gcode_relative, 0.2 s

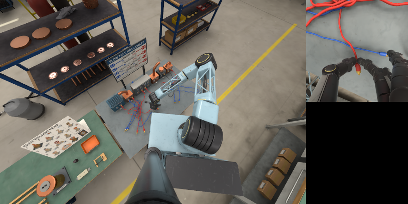R 375 228 86, 1 -1 -100, 99 -17 1, 0, tips 0 -13 176, 30 94 176, 0 10 179, -30 94 176. Base. Head 5 68. Camera -2 209 1180, 38 4 -92, 10 -100 0

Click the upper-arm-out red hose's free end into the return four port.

G91 G1 X25.1 Y3.9 Z3.4 A-0.4 B-1.1 C14.5 S0.0
M100 (thumb) 0.0 2.0 -1.0
M100 (middle) 0.0 -2.1 -2.1
